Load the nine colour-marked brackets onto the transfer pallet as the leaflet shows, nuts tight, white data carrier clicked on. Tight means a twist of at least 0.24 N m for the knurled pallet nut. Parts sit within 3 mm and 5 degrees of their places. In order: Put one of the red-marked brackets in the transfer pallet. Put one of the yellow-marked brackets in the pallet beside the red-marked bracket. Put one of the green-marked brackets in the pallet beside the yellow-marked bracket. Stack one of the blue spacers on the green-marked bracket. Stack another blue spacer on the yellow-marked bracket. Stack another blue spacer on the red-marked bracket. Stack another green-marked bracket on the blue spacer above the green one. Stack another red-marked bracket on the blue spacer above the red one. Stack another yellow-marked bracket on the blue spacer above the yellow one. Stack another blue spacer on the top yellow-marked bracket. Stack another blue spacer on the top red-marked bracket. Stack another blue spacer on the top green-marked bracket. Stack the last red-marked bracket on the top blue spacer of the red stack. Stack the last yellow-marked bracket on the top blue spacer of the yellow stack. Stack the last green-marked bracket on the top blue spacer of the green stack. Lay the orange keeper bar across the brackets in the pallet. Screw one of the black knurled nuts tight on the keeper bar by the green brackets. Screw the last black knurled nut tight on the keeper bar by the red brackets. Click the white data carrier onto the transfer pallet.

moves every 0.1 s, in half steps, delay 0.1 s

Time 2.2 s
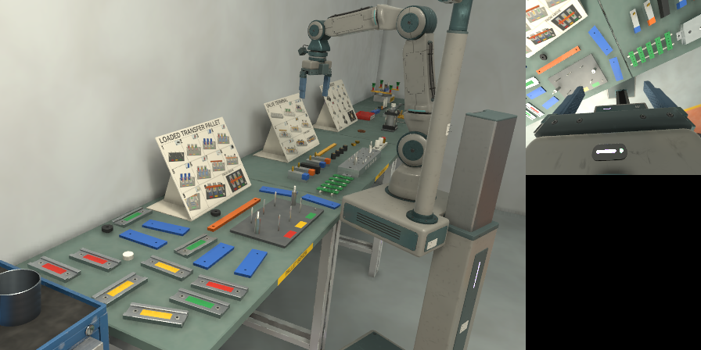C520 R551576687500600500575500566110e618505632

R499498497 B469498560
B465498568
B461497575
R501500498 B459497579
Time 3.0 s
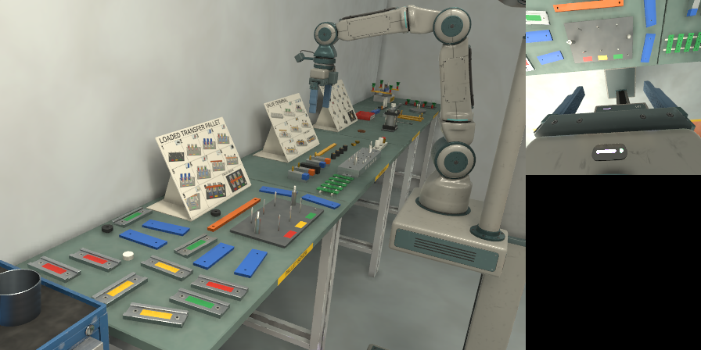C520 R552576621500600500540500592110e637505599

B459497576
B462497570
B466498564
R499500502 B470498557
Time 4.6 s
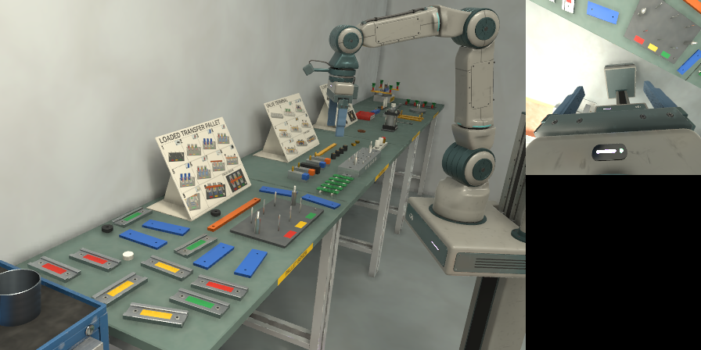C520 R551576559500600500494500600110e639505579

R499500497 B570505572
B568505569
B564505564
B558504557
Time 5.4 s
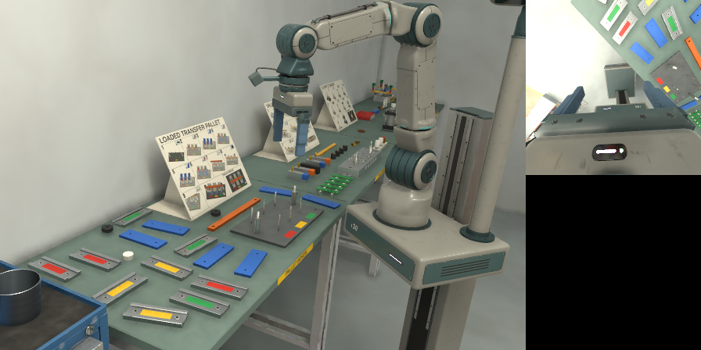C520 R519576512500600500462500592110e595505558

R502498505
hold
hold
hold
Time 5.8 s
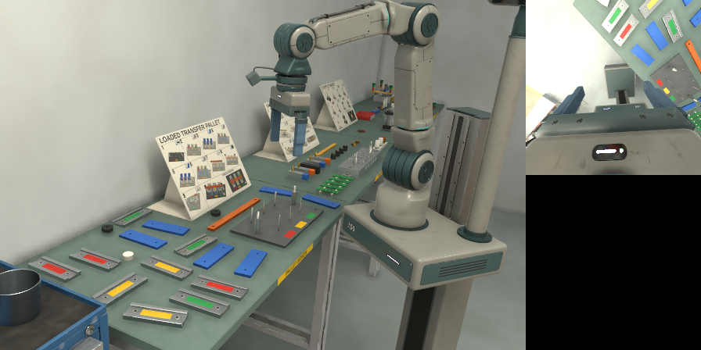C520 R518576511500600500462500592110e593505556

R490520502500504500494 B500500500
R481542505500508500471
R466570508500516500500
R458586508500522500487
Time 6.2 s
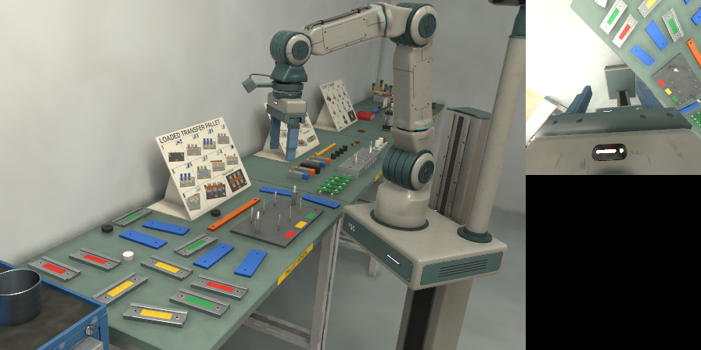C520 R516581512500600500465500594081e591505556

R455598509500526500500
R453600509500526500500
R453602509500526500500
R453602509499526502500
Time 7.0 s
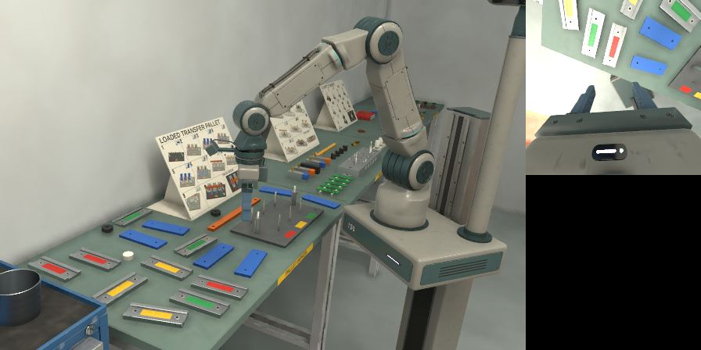C520 R497622516501600500501500600068e568515543

R452600510499526502500
R452600510499526502500
R455602509499524502500
R456600507500524500500
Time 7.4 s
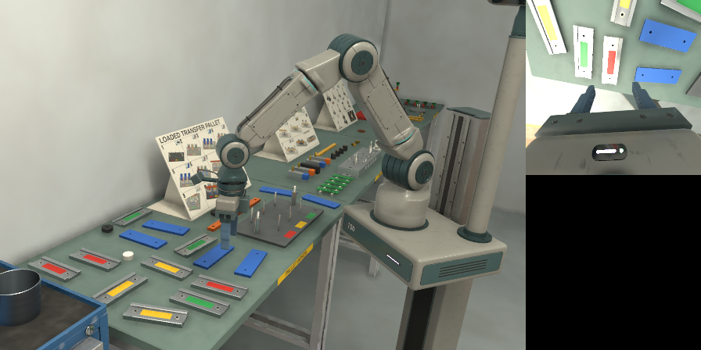C520 R487643517500600500519500598068e554526537

R460594507500524500500
R466584508501520503500
R479564504499514502500
R486544503
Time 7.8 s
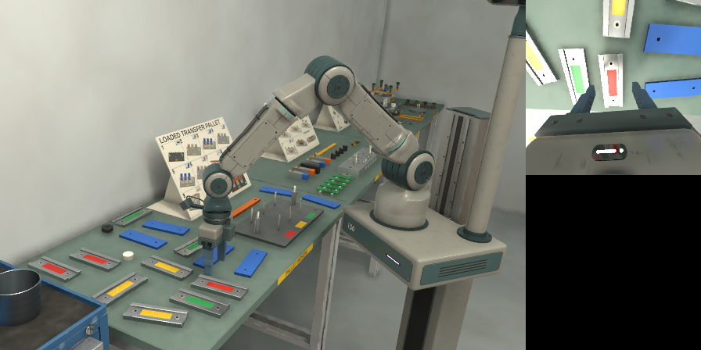C520 R480661519500600500534500594068e542539532

R495522502
hold
R501498498
hold
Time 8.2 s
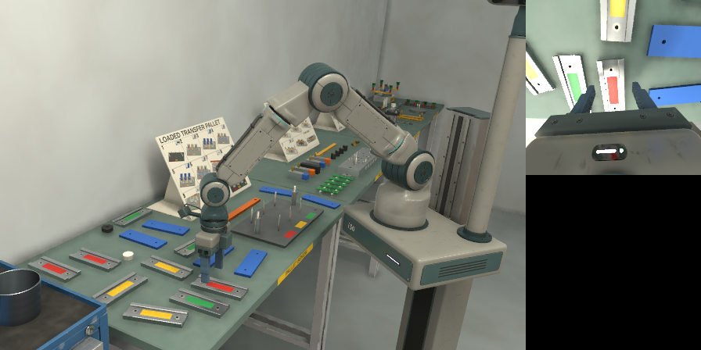C520 R479665519500600500535500594068e538543532

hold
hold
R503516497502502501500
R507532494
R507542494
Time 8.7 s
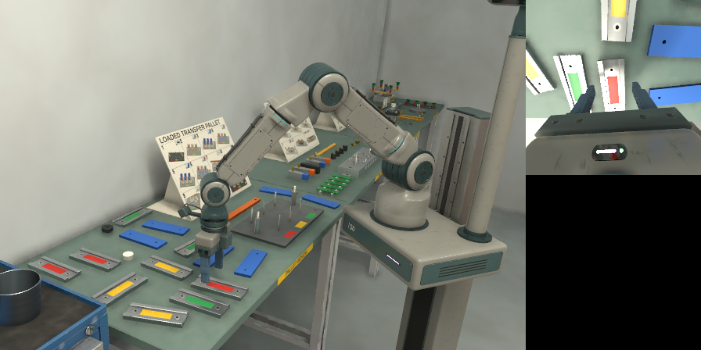C520 R479666519500600500536500593068e538544531

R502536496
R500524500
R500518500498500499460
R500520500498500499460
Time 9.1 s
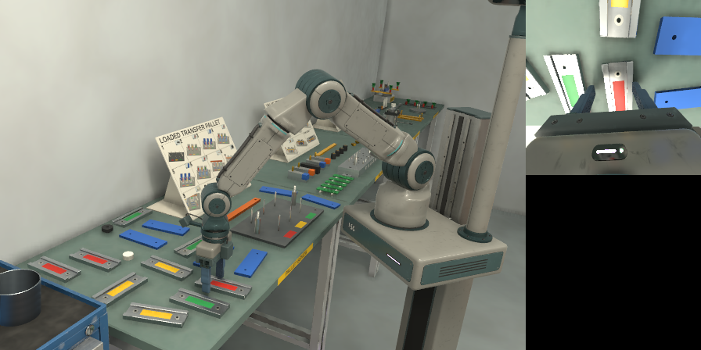C520 R479672518500600501536499593066e536547529

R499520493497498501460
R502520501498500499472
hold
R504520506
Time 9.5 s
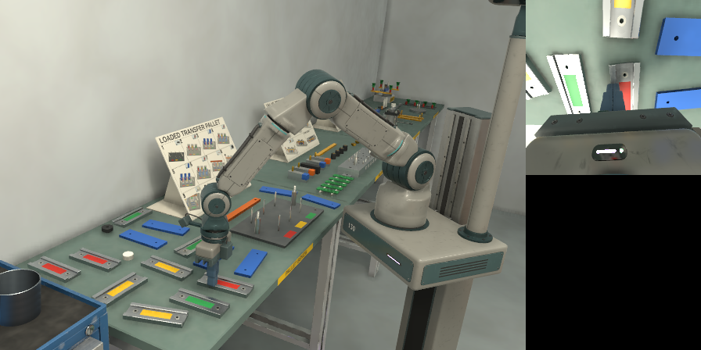C520 R479671517499600500536500593000e536547530

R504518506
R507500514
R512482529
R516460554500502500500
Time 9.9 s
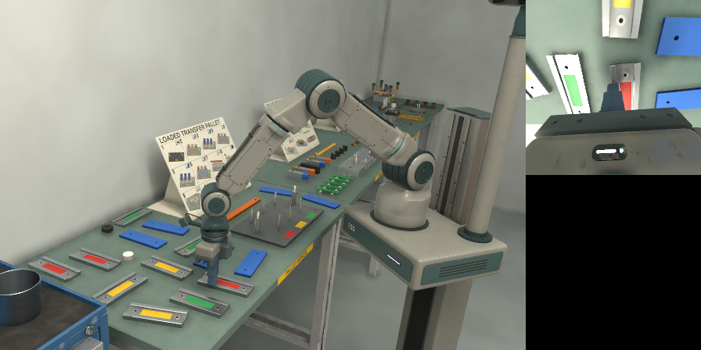C520 R480671518500600500536500593000e537547530

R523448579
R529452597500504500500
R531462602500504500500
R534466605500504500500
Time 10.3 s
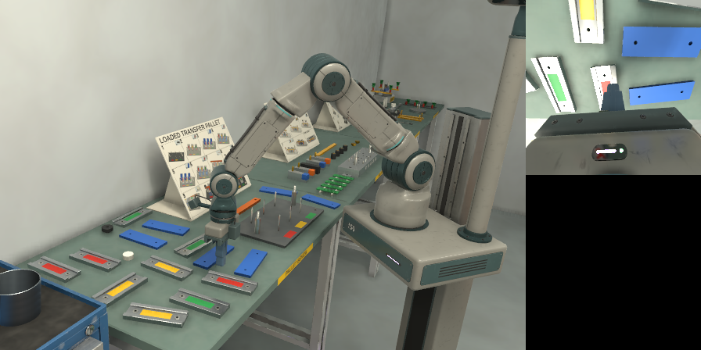C520 R484663533500600500538500593000e540537539

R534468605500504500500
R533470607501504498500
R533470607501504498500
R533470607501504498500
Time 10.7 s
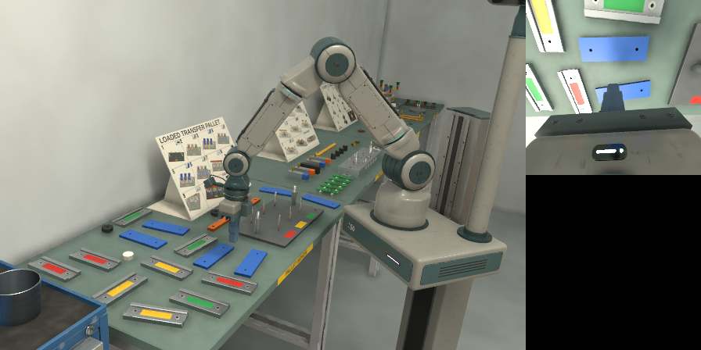C520 R491656554500600500540500592000e545528551

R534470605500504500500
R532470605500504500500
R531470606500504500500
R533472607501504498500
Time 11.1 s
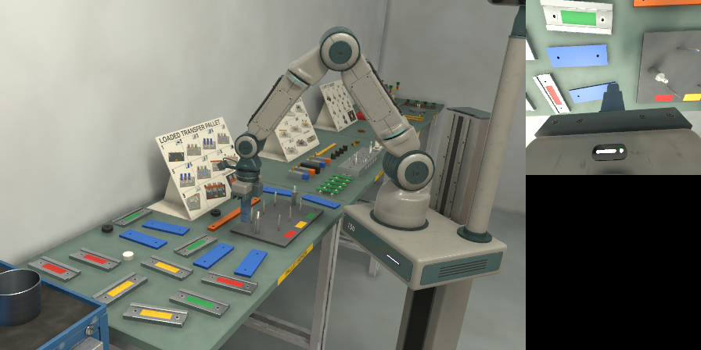C520 R497650575500600500543501590000e551522563

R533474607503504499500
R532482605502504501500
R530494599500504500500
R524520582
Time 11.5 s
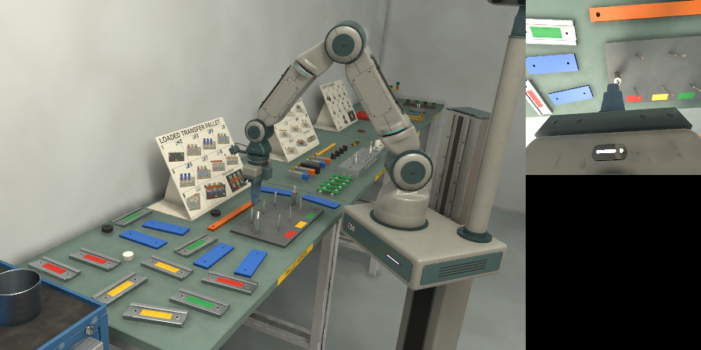C520 R504645597500600500545500589000e556519573

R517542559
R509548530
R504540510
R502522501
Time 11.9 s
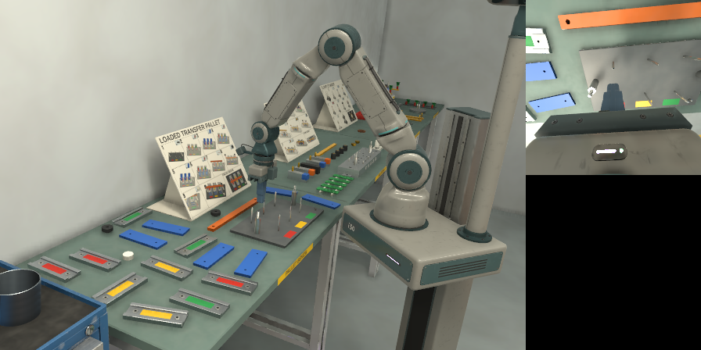C520 R508651610500600500546500589000e553522581

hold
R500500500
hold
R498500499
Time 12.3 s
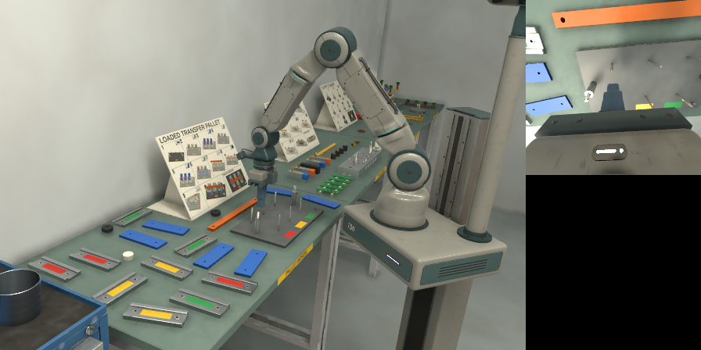C520 R508654610500600500546500589000e551524582

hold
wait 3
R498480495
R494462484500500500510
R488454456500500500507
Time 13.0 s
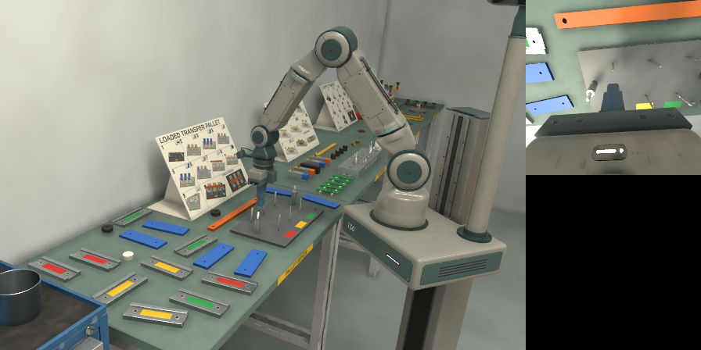C520 R508651609500600500546500589006e553522580

R482466430500498500534
R476486407500496500500
R471504399500496500540
R471516394500494500525
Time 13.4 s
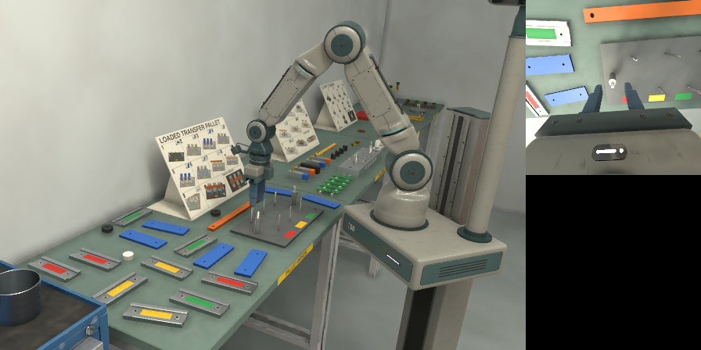C520 R504646595500600500545500589055e555519573

R471522394
R473524393500496500500
R473524393500494500500
R471524394500494500500
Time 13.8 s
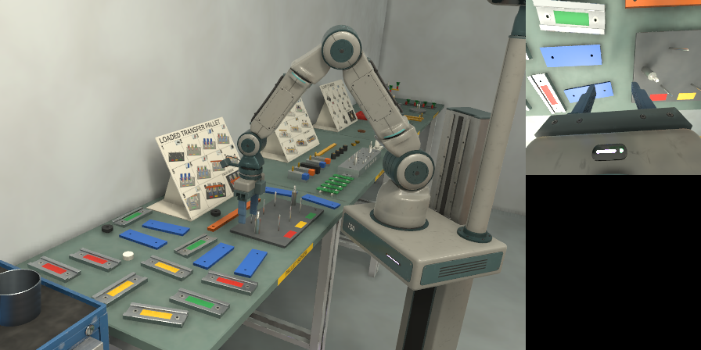C520 R498651573500600500542500591065e551522563

R471524394500496500500
R472524395500496500500
R472524395499494502500
R472524395497494501500
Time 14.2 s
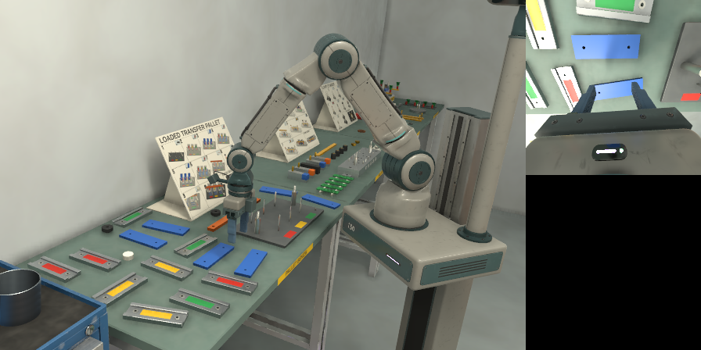C520 R492656552500600501539499592065e547527551

R472526397498496499500
R474528407500496500500
R478530419
R485528444499496502500
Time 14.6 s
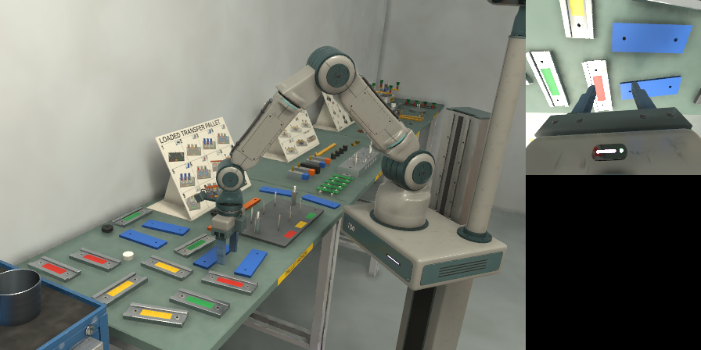C520 R486661532500600501536499593065e543534540

R491524466
R495516485
hold
hold
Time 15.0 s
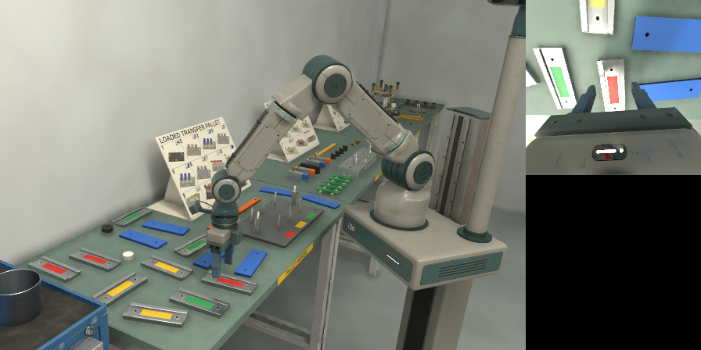C520 R484665525500600500534500594065e541539535

hold
hold
hold
R503516497500500500503
R505530493
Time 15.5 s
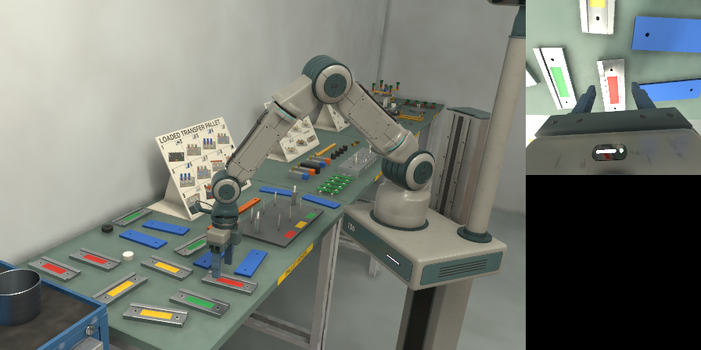C520 R484666525500600500534500594065e540539535

R505540493
R502536496
R502526501
R500512500
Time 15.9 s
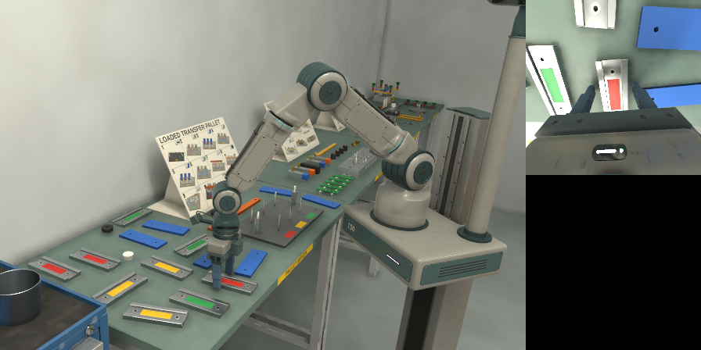C520 R485673524500600500534500594068e538543533

R500504500
hold
R500500500500500500460
R500500500500500500460
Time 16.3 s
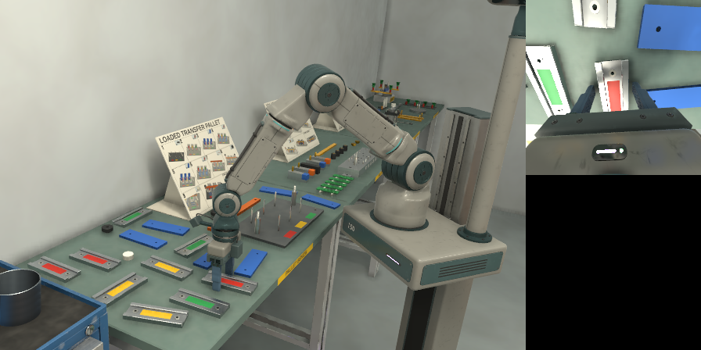C520 R485674524500600500534500594054e537544533

R500500500500500500460
R500500500500500500490
R502488505500502500490
R505468515500502500490
R512450540
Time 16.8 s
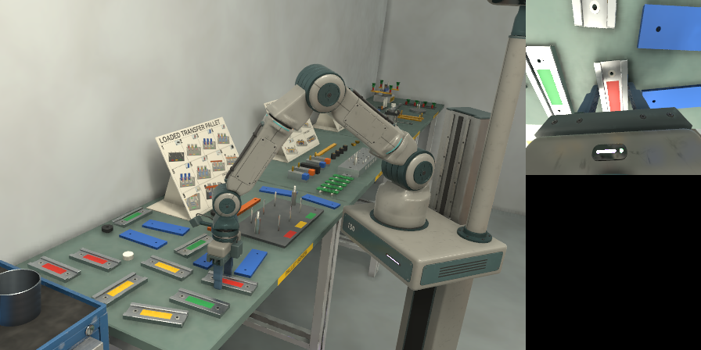C520 R485673525500600500535500594052e538542534

R518442570500502500500
R523446594501504498500
R525454606501506498500
R528460609500506500500
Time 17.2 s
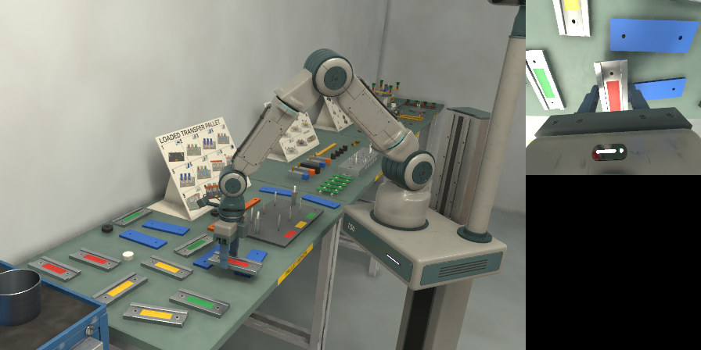C520 R489663537500600500536500593052e542534541

R529464612500506500500
R531464613
R529466612501504498500
R530466610501506498500
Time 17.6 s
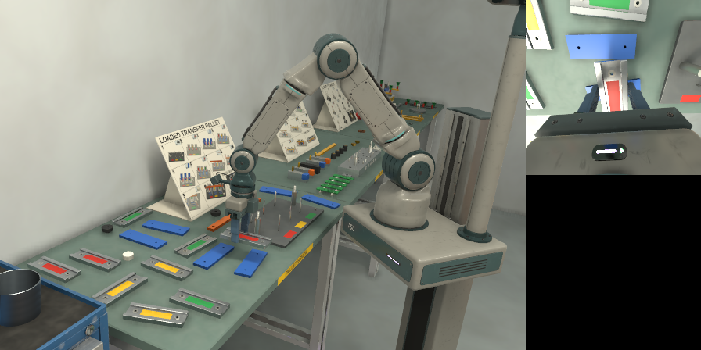C520 R495656559500600500540500592052e547526554

R530466610500506500500
R530466610500506500500
R529466612
R527472611500506500500
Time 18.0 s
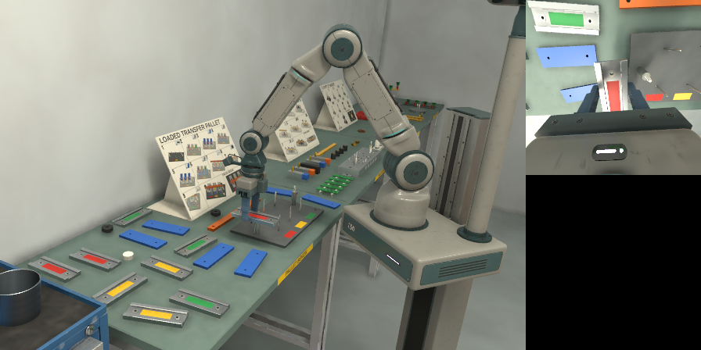C520 R501649582500600500543500590052e553521566

R527480611
R526500600500504500500
R520526578501504498500
R513544547
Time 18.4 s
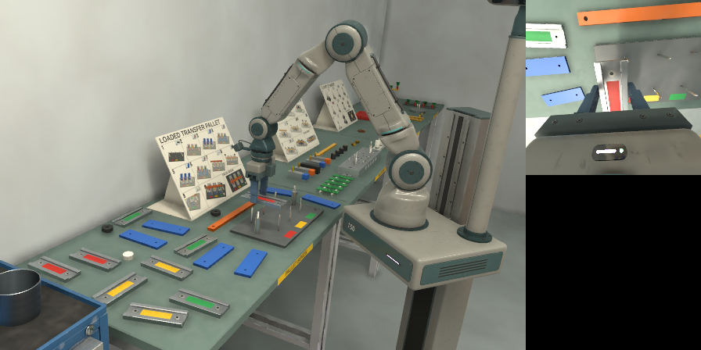C520 R506645604499600500546500589052e556519577

R504546521
R502532505
hold
hold
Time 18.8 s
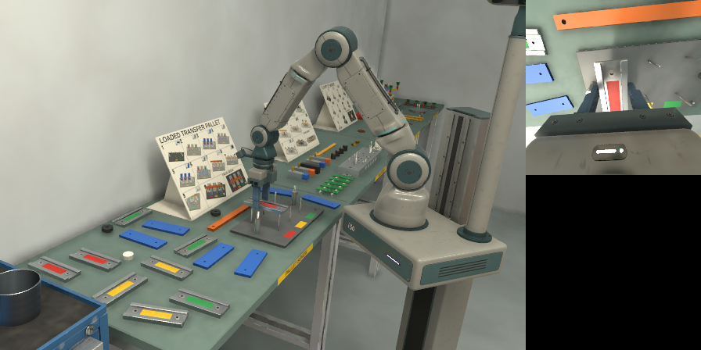C520 R508654610500600500547500588052e551524582

hold
hold
R500500500
R500504500
R501508498
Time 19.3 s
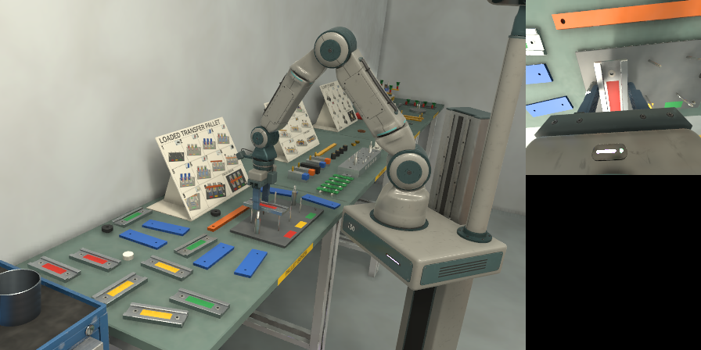C520 R508654610500600500547500588052e551524582

R501510498499500502500
R500512500
R500512500
R498510499
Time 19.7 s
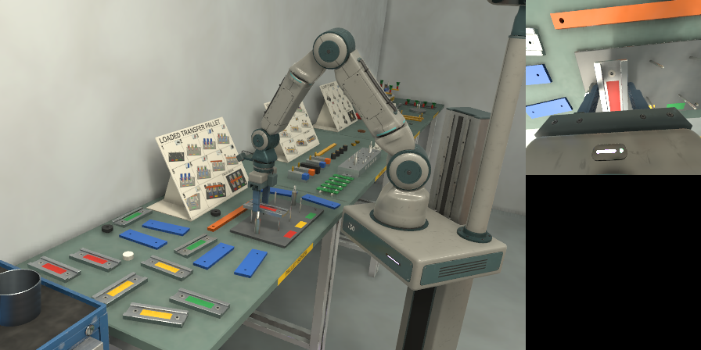C520 R508656610499600500547500588052e550525583

R498510499
R498510499
R498510499
R498510499
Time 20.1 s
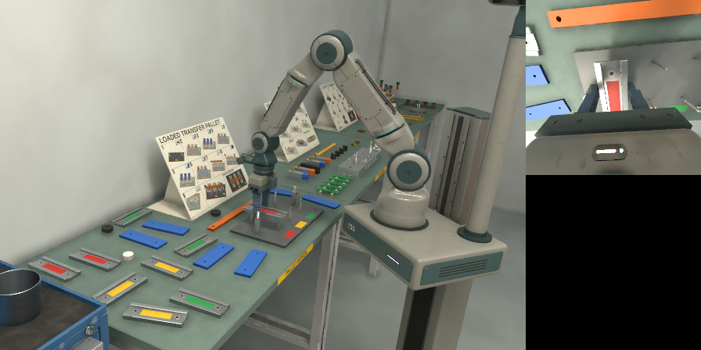C520 R508659610500600500547500588052e548526583

R498512499
R498512499
R498510499
R498510499
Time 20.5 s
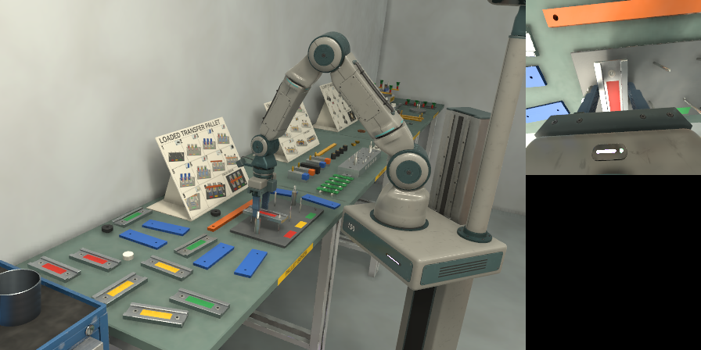C520 R508661610500600500547500588052e547527584

R498512499
R497512501
R497510501
R497510501
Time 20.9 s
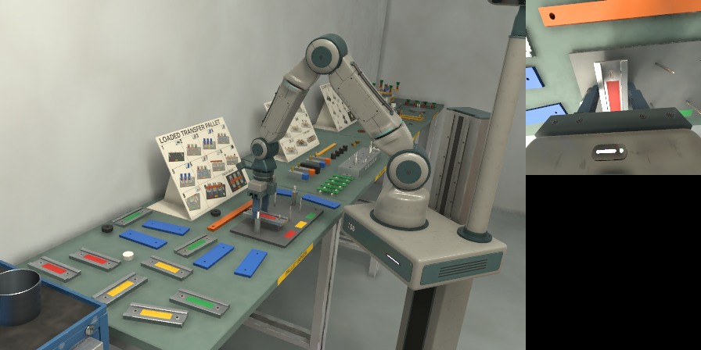C520 R508663610500600500547500588052e546529585

R497512501
R498512499
R498510499
R498510499
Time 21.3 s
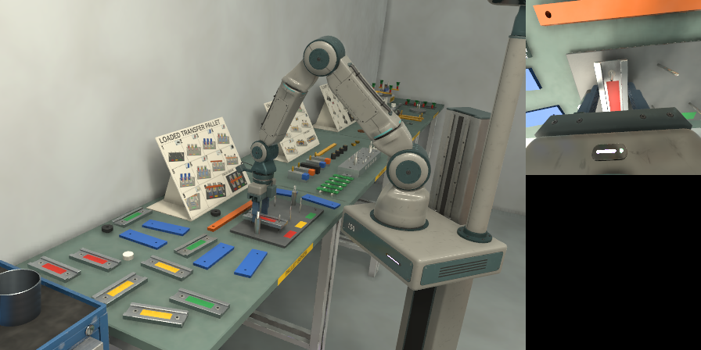C520 R508666610500600500547500588052e544530586

R498512499
R498512499
R498510499
R498510499
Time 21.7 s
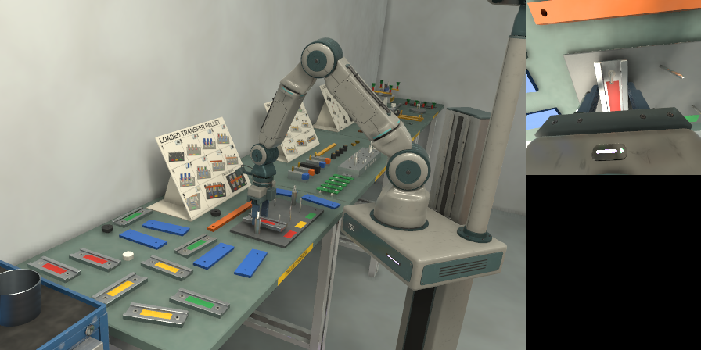C520 R508668610500600500547500588052e543532586

R498510499500500500500
R498512499
R498508499
hold
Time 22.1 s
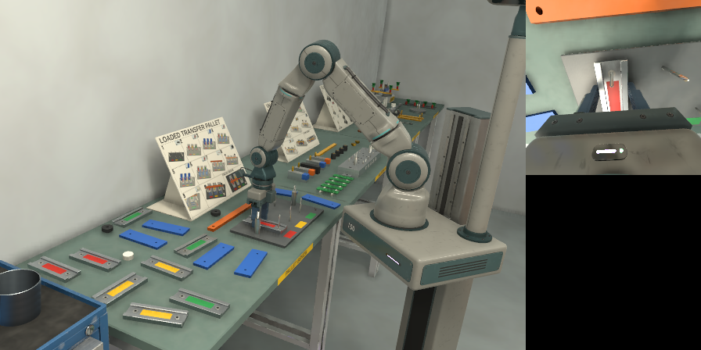C520 R508671610500600500547500588052e541534587

hold
R497500501500500500510
hold
hold
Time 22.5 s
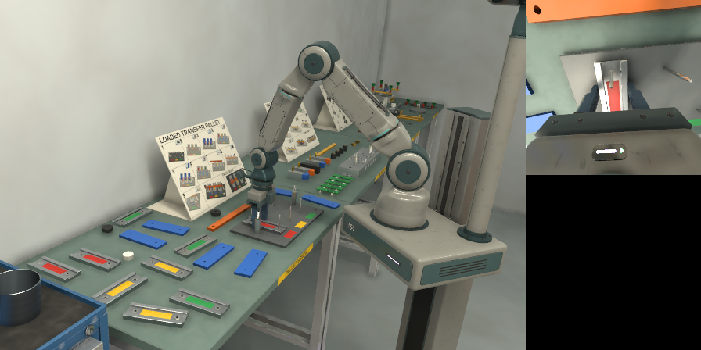C520 R508671610500600500547500588054e541534587

hold
hold
R501484498
R501460498
R498432495
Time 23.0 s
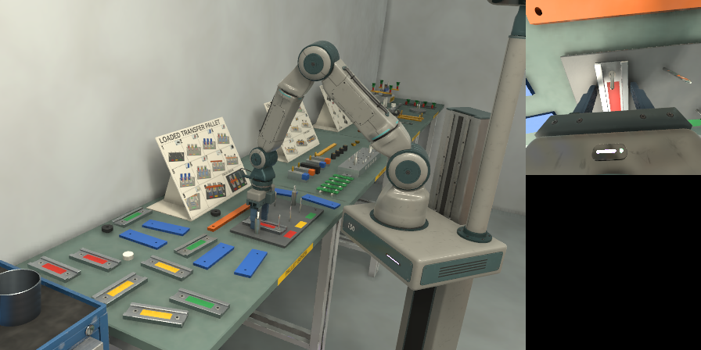C520 R508669610500600500547500588062e543531586

R491416490
R471422471
R450442449500500500505
R431470426
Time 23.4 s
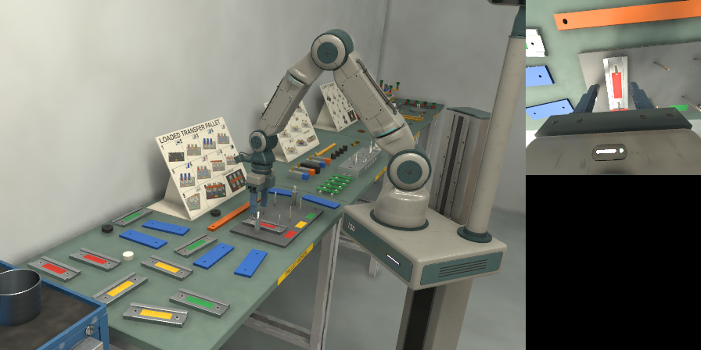C520 R506655607499600500547500588062e549525580

R422492417
R419508414
R419516414
R420518412
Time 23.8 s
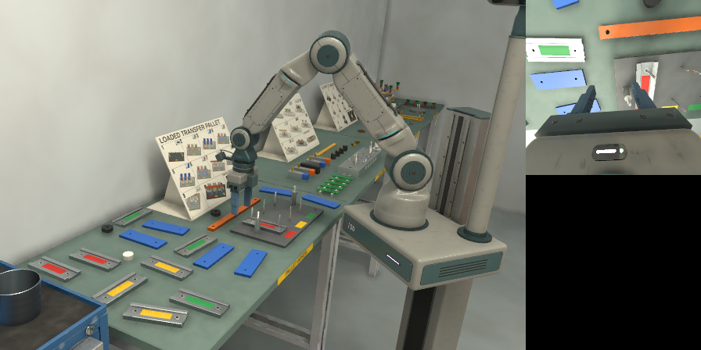C520 R491652592500600500547500588067e545527570

R420516412
R420516412
R419516414
R419516414500502500500
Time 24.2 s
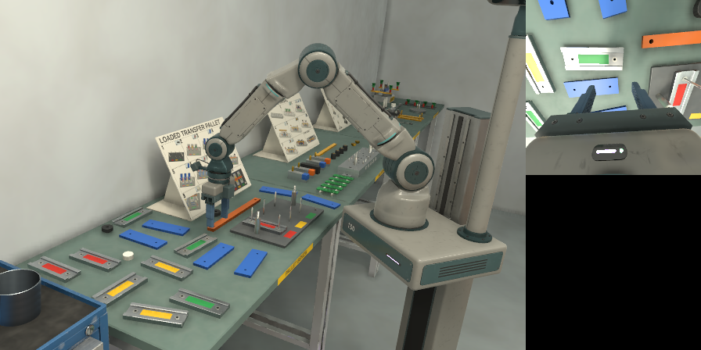C520 R474655574500600500547500588067e537536561

R419516414
R419518414
R419518414
R424520418
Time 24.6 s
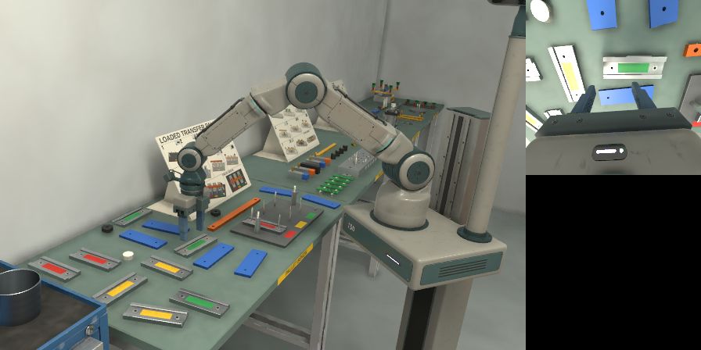C520 R458659557501600500548499588067e528548551

R431524426
R447526445
R465526464
R482518482
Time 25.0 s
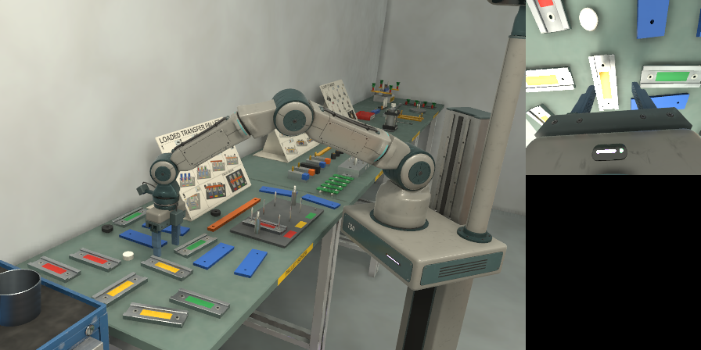C520 R444663542501600501548499588067e522564545

hold
hold
hold
hold
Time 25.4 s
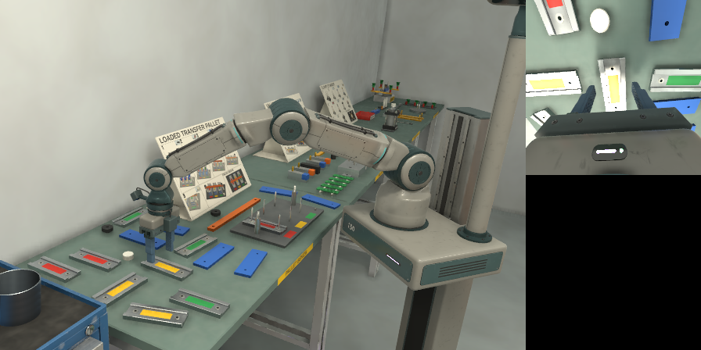C520 R441666539500600500548500588067e520568545

R501516498
R503530497
R503540497
R501534498
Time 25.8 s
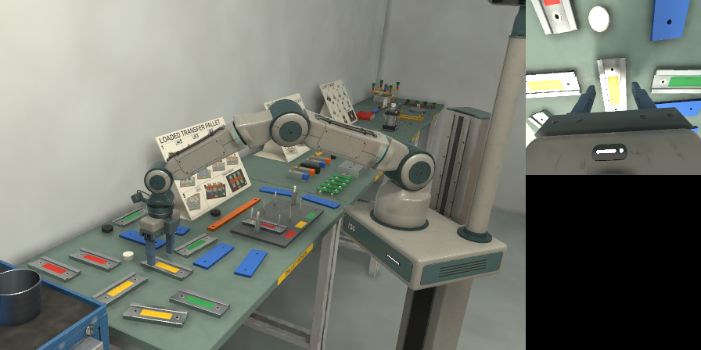C520 R442668539500600500548500588067e520569544

R500524500
R500514500
hold
hold
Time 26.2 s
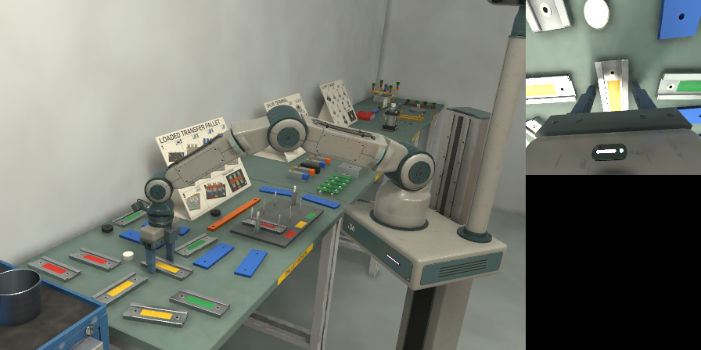C520 R442674539500600500548500588067e519573544

R500500500500500500460
R502500501500500500460
R502500501500500500460
R500500500500500500490
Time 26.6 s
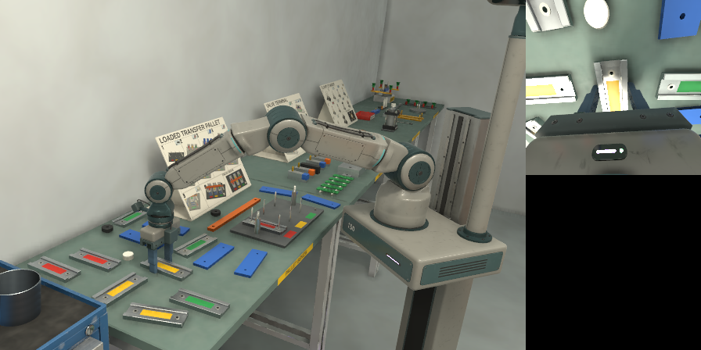C520 R442674539500600500548500588051e519573544

R501496503500500500490
R507480509500500500490
R516460520
R536446543
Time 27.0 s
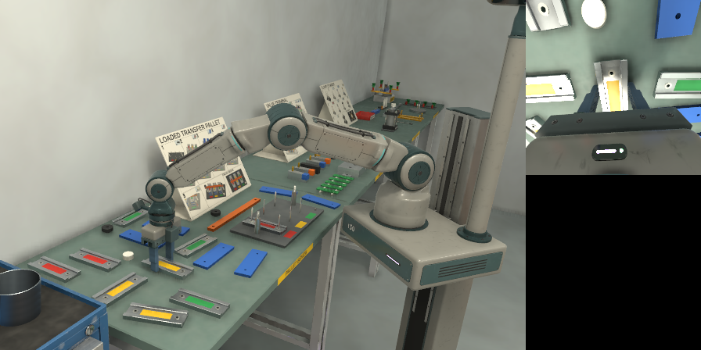C520 R443671541500600500548500588052e520568545

R555446564
R568452581e537408531
R572460587e538418533
R574468587
